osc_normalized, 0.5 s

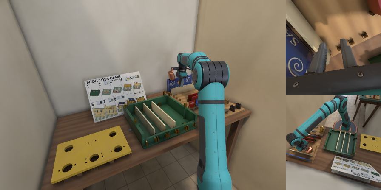R 768 -403 919, 0 1 -100, -94 33 0, 27. Base. Camera -72 333 1354, 83 -36 -43, -43 -90 -6

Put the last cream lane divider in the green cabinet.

[0.262, -0.412, -0.067, 0.004, -0.001, 0.397, 0.51, 0.000, 0.000, 0.000]
